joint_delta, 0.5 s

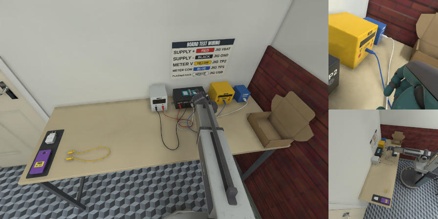R joints 3 81 153 -38 -60 98, 771 -127 86, 33 5 -94, 16 -99 0, 6, tips 18 30 104, 18 66 105, 6 36 87, -9 31 78, -19 32 70. Torso joints 688. Base. Head 0 46. Camera 35 172 849, 69 0 -72, 0 -100 0

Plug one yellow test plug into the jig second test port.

R472494477502516488499t500500500i500500500m500500500r500500500l500500499 B500500500 E499500
